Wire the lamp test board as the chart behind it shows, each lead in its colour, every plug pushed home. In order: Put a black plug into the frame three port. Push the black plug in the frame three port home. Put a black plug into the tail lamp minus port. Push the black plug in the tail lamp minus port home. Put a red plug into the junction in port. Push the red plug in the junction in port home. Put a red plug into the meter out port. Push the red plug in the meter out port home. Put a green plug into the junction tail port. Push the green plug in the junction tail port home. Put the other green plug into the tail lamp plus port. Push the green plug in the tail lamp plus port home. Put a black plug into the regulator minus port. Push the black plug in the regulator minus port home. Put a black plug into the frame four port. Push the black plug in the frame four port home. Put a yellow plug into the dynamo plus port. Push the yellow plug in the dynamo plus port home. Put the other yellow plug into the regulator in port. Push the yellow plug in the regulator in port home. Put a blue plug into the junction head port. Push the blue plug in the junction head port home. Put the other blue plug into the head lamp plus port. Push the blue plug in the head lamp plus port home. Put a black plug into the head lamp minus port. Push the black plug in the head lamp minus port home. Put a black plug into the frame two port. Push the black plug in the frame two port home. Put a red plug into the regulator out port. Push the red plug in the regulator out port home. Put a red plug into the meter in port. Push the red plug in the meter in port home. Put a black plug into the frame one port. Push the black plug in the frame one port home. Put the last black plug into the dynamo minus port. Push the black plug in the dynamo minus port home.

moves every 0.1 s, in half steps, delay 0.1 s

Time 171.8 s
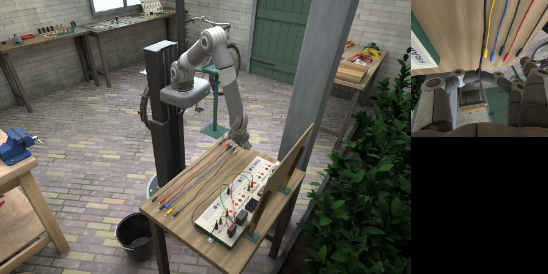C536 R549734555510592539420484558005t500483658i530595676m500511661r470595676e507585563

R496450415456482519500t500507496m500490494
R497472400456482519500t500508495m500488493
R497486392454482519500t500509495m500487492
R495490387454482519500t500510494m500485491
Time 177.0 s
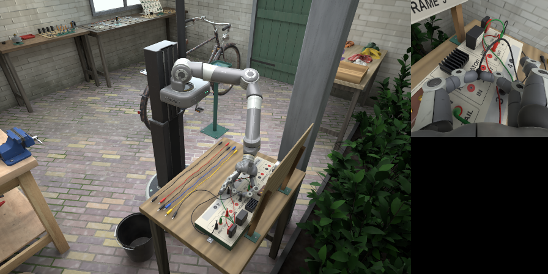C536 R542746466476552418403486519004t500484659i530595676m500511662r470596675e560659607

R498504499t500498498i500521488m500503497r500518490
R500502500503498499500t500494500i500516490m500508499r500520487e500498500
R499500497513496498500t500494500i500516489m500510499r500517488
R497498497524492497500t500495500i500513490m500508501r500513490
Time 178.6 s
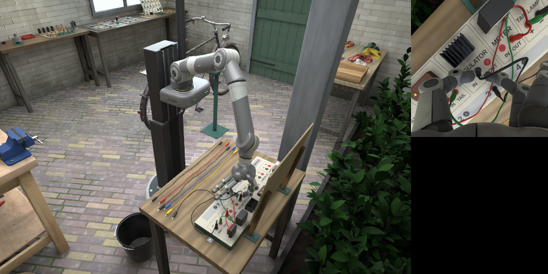C536 R542745464495597476402491484018t500478658i530625657m500520660r470624657e519612550

R497502497535490497500
R497502497533492496500
R501504498522494497500
hold
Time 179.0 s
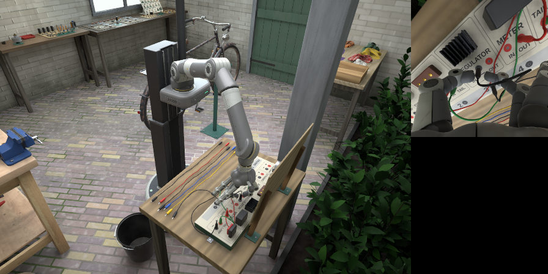C536 R542745464498600498403498477018t500478658i530625657m500520660r470624657e511620541

R499500502503500499500
hold
hold
R500502500
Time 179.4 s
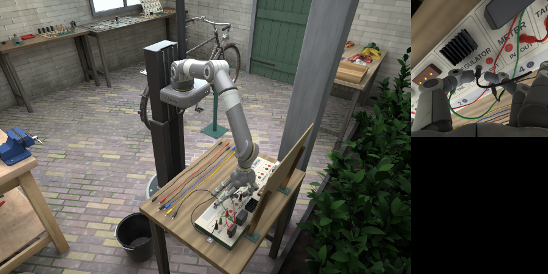C536 R542745464499600499403499477018t500478658i530625657m500520660r470624657e511621540

hold
hold
Rt500505500m500495500
hold
Rm500495500
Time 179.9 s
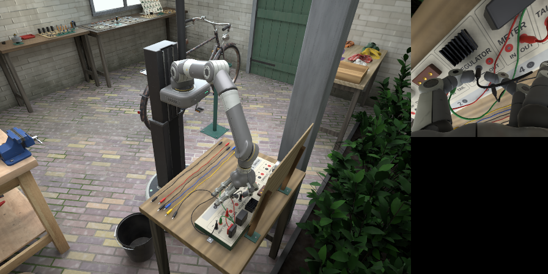C536 R542745464499600499403499477014t500480658i530625657m500518660r470624657e511621540

Rt500504500m500495500
Rt500501499i500499501m500495498r500499500
Rt500509494i500496503m500483489r500497503
Rt500515489i500493506m500473480r500493506
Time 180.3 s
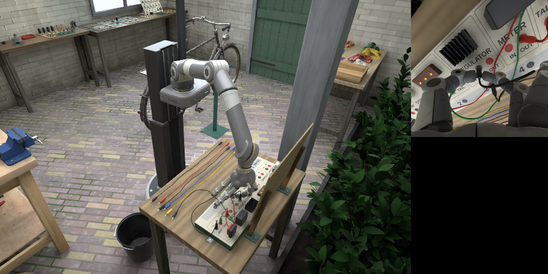C536 R542745464499600499403499477008t500483658i530623658m500514660r470623658e511621540

Rt500518488i500493506m500471479r500492506
Rt500519488i500492506m500471479r500491507
Ri500492506m500470479r500493505
R500502500t500519488i500492506r500497502
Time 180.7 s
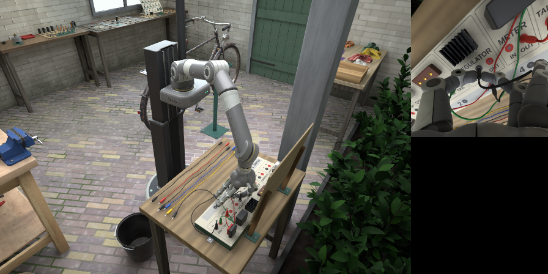C536 R542746464499600499403499477006t500484657i530614666m500513659r470610669e511621540

R500506500i500492505m500469478r500499501
R500512500t500520487i500492505
R499520502
R499526502i500494503
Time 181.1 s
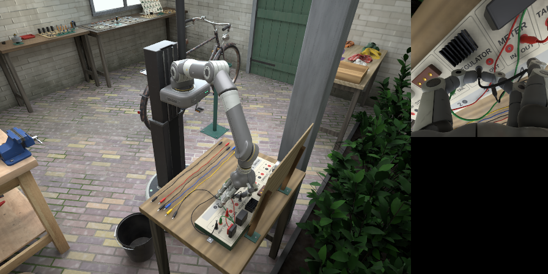C536 R542746464499600498403499477006t500484657i530605671m500513659r470608670e511621540

R499530504
R499532504t500519488i500495502
Rt500519489i500495502r500499500
Ri500495502
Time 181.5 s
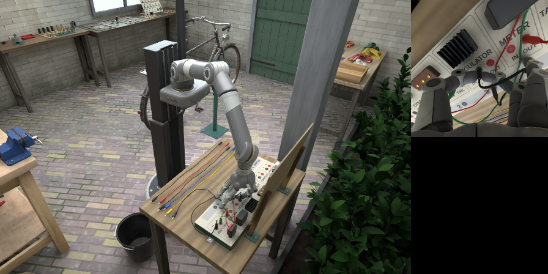C536 R542748464499600498403499477006t500484656i530599674m500514659r470608670e511623540

hold
Ri500497501r500495503
Ri500498501r500493504
hold
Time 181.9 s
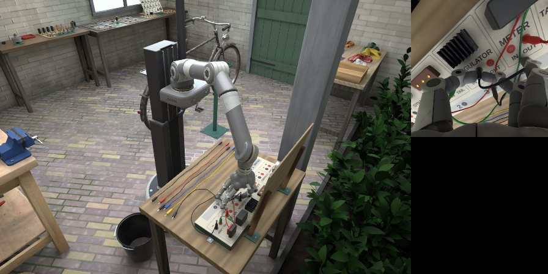C536 R542748464499600498403499477006t500484656i530595676m500514659r470604672e511623540

hold
hold
Rr500497501
hold
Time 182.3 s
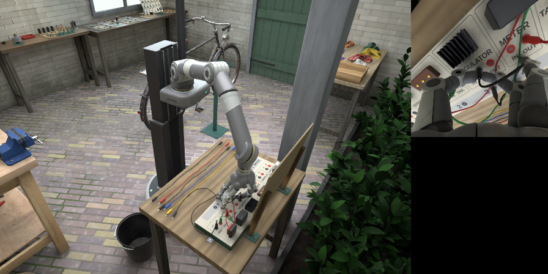C536 R542748464499600498403499477006t500484656i530595676m500514659r470601674e511623540

hold
Rr500496502
hold
Rm500469479r500496502
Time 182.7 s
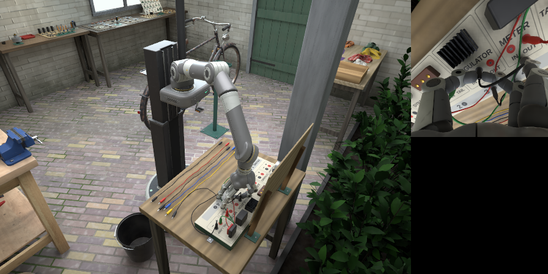C536 R542748464499600498403499477006t500484656i530595676m500514659r470598675e511623540

R499522502t500513493i500508496m500477486r500504498
R499516502500500500500t500503498i500520489m500493496r500516490
R500510500t500495501i500522487m500505500r500523485
R499500502t500493502i500520487m500507502r500522484
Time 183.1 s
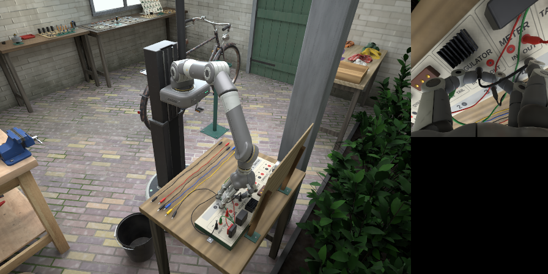C536 R542748464499600498403499477008t500483656i530611668m500514658r470611667e511622540

R497480516t500493502i500514489m500508502r500513490
R493458527498500499500t500495502m500505502r500506495
R493438527t500498500m500501500
R493426517496502501500t500501500r500501499
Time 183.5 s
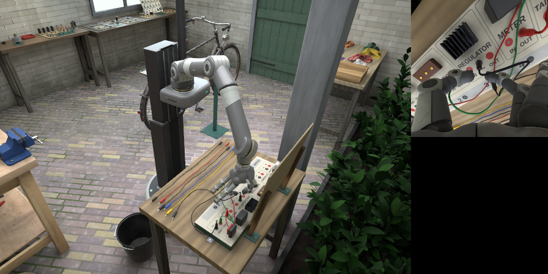C536 R541740468500600497403499477021t500477658i530624657m500521660r470624657e510612544

R475418500492508504500t500501500
R449420490487514506500t500500501m500501500
R416452481482516509500t500499500m500501500
R394492472480518510500
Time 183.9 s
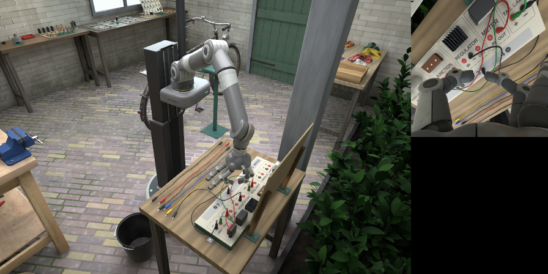C536 R533725467496599489401495484020t500477658i530625657m500521660r470624657e509601550

R382512468478520510500
R380514467478520510500
R381514470478518510500
R382516468478518510500
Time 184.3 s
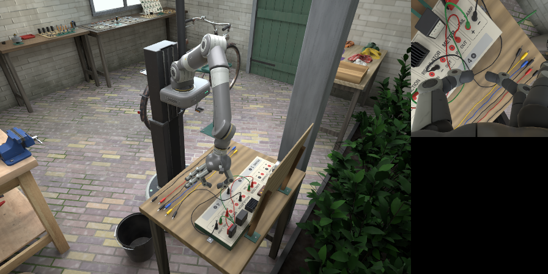C536 R503727459486595473401486502021t500477658i530625657m500521660r470624657e506596552

R383518466477520512500
R386522469475520511500
R401532474478518510500
R417546477480516508500
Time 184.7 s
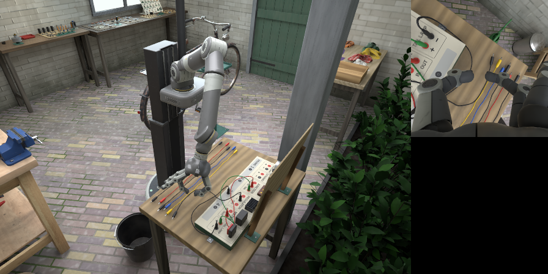C536 R481731453476589462403481518021t500477658i530625657m500521660r470624657e507599550

R437560482485512508500
R454568487487510506500
R466568489487508506500
R475560492490506505500
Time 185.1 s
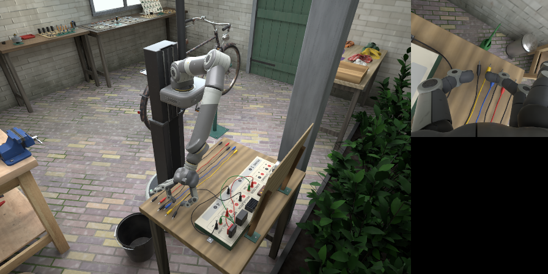C536 R467745448467583454407479529021t500477658i530625657m500521660r470624657e513616543

R487538496493504502500
R494516498
hold
hold
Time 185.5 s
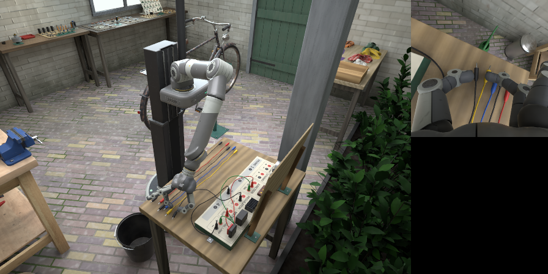C536 R464750448465581453408479532021t500477658i530625657m500521660r470624657e514621542

R502502501
hold
R500504500
R501518503501502503500
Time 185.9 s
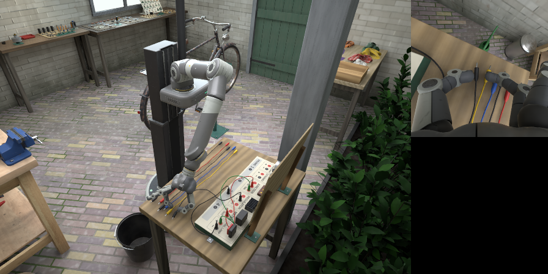C536 R464751448465581452407479532021t500477658i530625657m500521660r470624657e514622542

R503534505
R503540503
R500532500
R498518499
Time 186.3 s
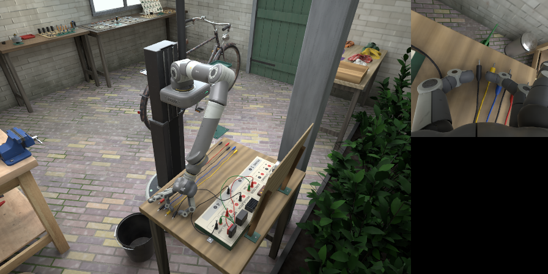C536 R465758448464581453408478532021t500477657i530625657m500521660r470624657e517629541

hold
Rt500505501m500495500
hold
Rm500495500
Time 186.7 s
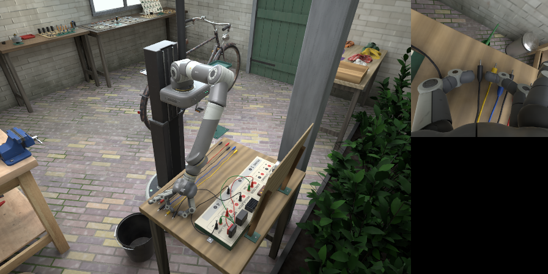C536 R465758448465581453408479532017t500479657i530625657m500520660r470624657e516629541

R497506503t500504500m500495500
Rm500495500
Rt500503500m500495500
Rt500504500m500495500
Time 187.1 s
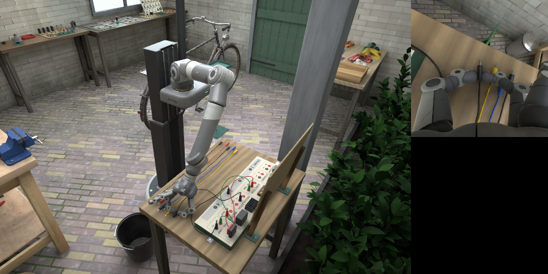C536 R465758448465581453408479532007t500483658i530625657m500513660r470624657e516629541

Rt500504500m500495500
Rt500499500m500499499
Rt500502498i500497503m500493496r500497503
Rt500506496i500493506m500488492r500494505
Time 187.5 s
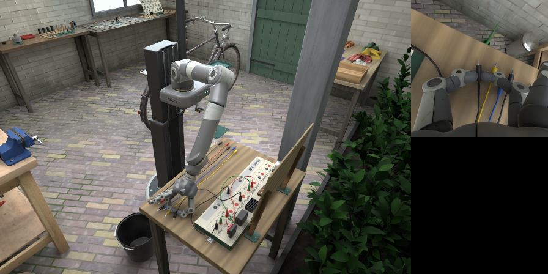C536 R465759448465581453408478532005t500483658i530625657m500512661r470624657e516629541

Rt500509495i500493506m500485490r500493506
R497498503i500492506r500492506
R499488504i500492506m500484490r500492506
R501476509t500508496i500492506m500486493r500492506
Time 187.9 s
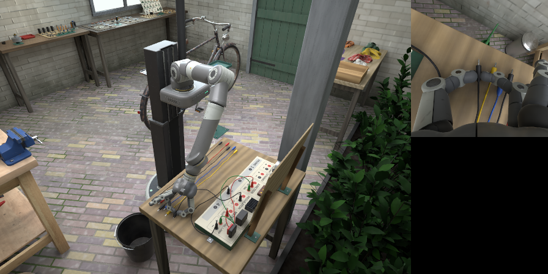C536 R465758448464581453408478532005t500483658i530615665m500511660r470615664e516628541

R506466519t500505497i500492505m500491495r500492505
R510462526t500504498i500492505m500493496r500492505
R512462529i500492505r500492505
R509472524i500492505r500492505
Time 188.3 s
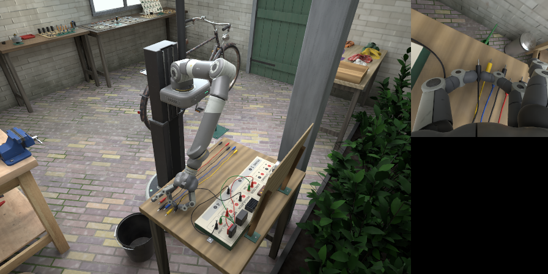C536 R467750454464581453408478532005t500483658i530606671m500511660r470606671e519620546

R505486512i500492504r500492505
R501496504i500495502r500493503
Ri500497501r500496502
Ri500496501r500498501
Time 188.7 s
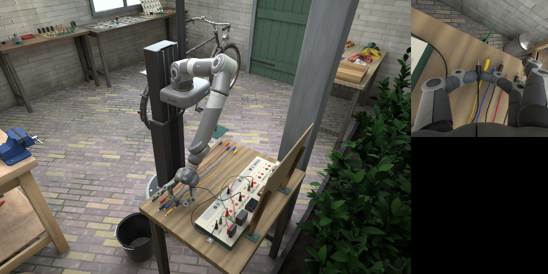C536 R467748455464581453408478532005t500483658i530598675m500511660r470597675e519618547

Rr500498501
hold
R503490499504504495500
R509472499511512485500e445450487
R514454496519520475500t500505497m500492496
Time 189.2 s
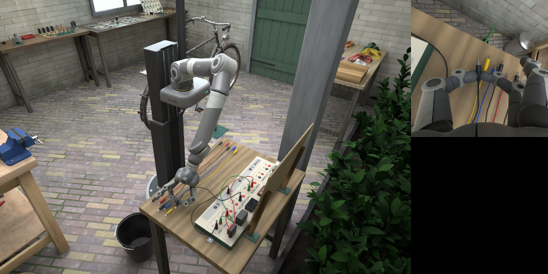C536 R468746455466583456408480534005t500483658i530594676m500511660r470595676e515613546

R516442495523524468500
R523440495526526464500t500506497m500491495
R528444497529528463500t500507496m500489494
R533452496529528461500t500508496m500488493
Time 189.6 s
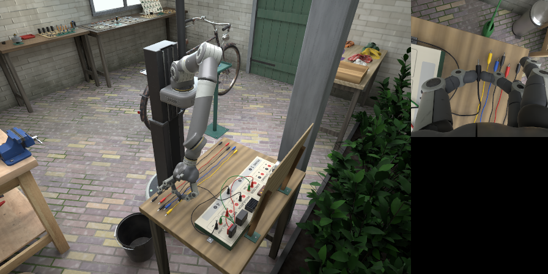C536 R473735455480595476413494549005t500483658i530594676m500511660r470595676e496601543

R538462493528528461500t500509495m500486492
R542472495528528461500t500510494m500485490
R547480496528528461500
R552488496528528461500m500485491r500499500
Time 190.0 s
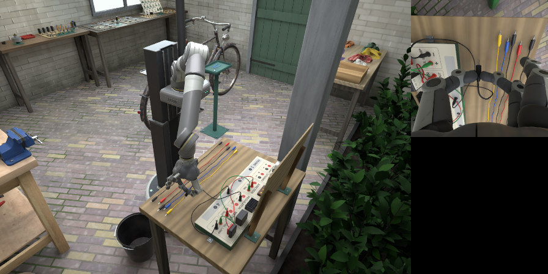C536 R482727454505600498426505567004t500483658i530594676m500511660r470595676e484604537

R554492496528526461500
R556494497528526461500
R556496497528528461500
R553498498528528461500
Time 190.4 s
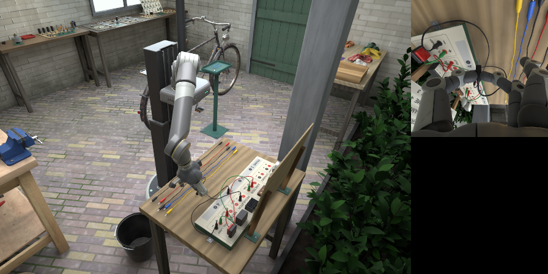C536 R495725454534593514443509582004t500483658i530594676m500511660r470594676e475614530

R551502500528528461500
R544506500527528462500e450556478
R538514500525528462500e450558480
R532530500521524467500e466562483
